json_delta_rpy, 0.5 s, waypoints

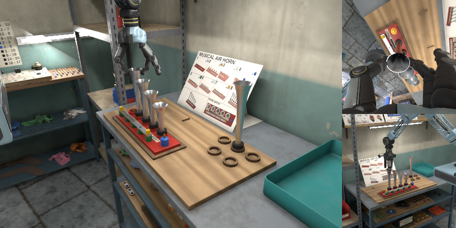R 631 353 258, 0 0 -100, 88 -48 0, 42, tips 0 -36 176, 30 97 176, 0 29 178, -30 96 176. Base. Camera 211 -593 523, 48 77 -42, 84 -54 -4

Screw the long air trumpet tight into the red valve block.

{"arm": {"position": {"x": -1.6, "y": 0.3, "z": 0.6}, "rotation": {"roll": -0.4, "pitch": -0.2, "yaw": -56.5}, "grip": 0.18, "thumb": {"thumb_x": 0.0, "thumb_y": 12.2, "thumb_z": -2.9}, "index": {"index_x": 0.0, "index_y": 0.3, "index_z": -0.1}, "middle": {"middle_x": 0.0, "middle_y": -15.9, "middle_z": -5.0}, "ring": {"ring_x": 0.0, "ring_y": -0.2, "ring_z": 0.1}}}
